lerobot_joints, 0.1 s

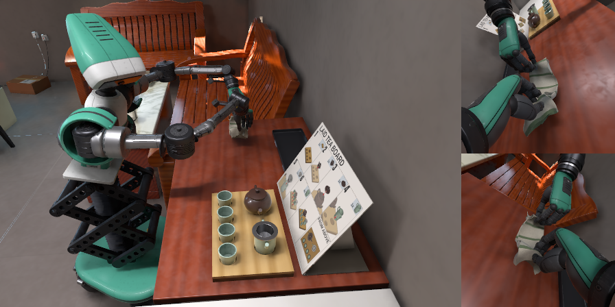R joints 100 8 -82 63 100 -60 -28, 593 131 94, 0 4 -100, 20 98 4, 0, tips 17 45 121, 22 61 126, 4 60 125, -13 55 122, -28 56 109. L joints 98 62 -81 84 116 -70 -53, 579 262 91, 0 0 -100, -32 95 0, 0, tips 16 -42 122, 21 -58 126, 3 -56 125, -13 -53 122, -27 -53 109. Torso joints 152. Base. Camera 520 -1151 803, 2 84 -55, 100 -5 -4
{"right_j1.pos": 99.9, "right_j2.pos": 7.8, "right_j3.pos": -81.6, "right_j4.pos": 63.1, "right_j5.pos": 100.0, "right_j6.pos": -59.6, "right_j7.pos": -27.8, "right_grip.pos": 0, "right_thumb_x.pos": 17.4, "right_thumb_y.pos": 45.0, "right_thumb_z.pos": 121.5, "right_index_x.pos": 21.5, "right_index_y.pos": 61.0, "right_index_z.pos": 125.8, "right_middle_x.pos": 4.5, "right_middle_y.pos": 59.7, "right_middle_z.pos": 125.4, "right_ring_x.pos": -13.1, "right_ring_y.pos": 55.2, "right_ring_z.pos": 122.2, "right_little_x.pos": -27.9, "right_little_y.pos": 56.4, "right_little_z.pos": 109.3, "left_j1.pos": 98.4, "left_j2.pos": 61.5, "left_j3.pos": -80.8, "left_j4.pos": 84.3, "left_j5.pos": 115.7, "left_j6.pos": -69.7, "left_j7.pos": -53.3, "left_grip.pos": 0, "left_thumb_x.pos": 15.9, "left_thumb_y.pos": -42.1, "left_thumb_z.pos": 122.3, "left_index_x.pos": 21.2, "left_index_y.pos": -58.2, "left_index_z.pos": 125.8, "left_middle_x.pos": 3.2, "left_middle_y.pos": -56.0, "left_middle_z.pos": 125.0, "left_ring_x.pos": -13.1, "left_ring_y.pos": -52.9, "left_ring_z.pos": 122.1, "left_little_x.pos": -27.4, "left_little_y.pos": -53.4, "left_little_z.pos": 109.3, "t1.pos": 152.3, "forward.pos": 0.0, "left.pos": 0.0, "turn_left.pos": 0.0}

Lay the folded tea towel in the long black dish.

{"right_j1.pos": 99.7, "right_j2.pos": 7.7, "right_j3.pos": -81.5, "right_j4.pos": 62.6, "right_j5.pos": 100.2, "right_j6.pos": -59.6, "right_j7.pos": -28.3, "right_grip.pos": 0, "right_thumb_x.pos": 18.2, "right_thumb_y.pos": 63.8, "right_thumb_z.pos": 112.4, "right_index_x.pos": 20.3, "right_index_y.pos": 44.7, "right_index_z.pos": 119.6, "right_middle_x.pos": 4.7, "right_middle_y.pos": 51.9, "right_middle_z.pos": 122.1, "right_ring_x.pos": -12.1, "right_ring_y.pos": 54.2, "right_ring_z.pos": 121.2, "right_little_x.pos": -27.8, "right_little_y.pos": 55.9, "right_little_z.pos": 109.3, "left_j1.pos": 98.3, "left_j2.pos": 61.2, "left_j3.pos": -80.8, "left_j4.pos": 83.9, "left_j5.pos": 115.7, "left_j6.pos": -69.8, "left_j7.pos": -53.3, "left_grip.pos": 0, "left_thumb_x.pos": 17.9, "left_thumb_y.pos": -63.5, "left_thumb_z.pos": 112.1, "left_index_x.pos": 20.1, "left_index_y.pos": -41.5, "left_index_z.pos": 119.5, "left_middle_x.pos": 4.1, "left_middle_y.pos": -48.4, "left_middle_z.pos": 121.9, "left_ring_x.pos": -12.8, "left_ring_y.pos": -51.3, "left_ring_z.pos": 121.4, "left_little_x.pos": -27.2, "left_little_y.pos": -52.9, "left_little_z.pos": 109.3, "t1.pos": 152.3, "forward.pos": 2.3, "left.pos": -1.1, "turn_left.pos": 0.0}
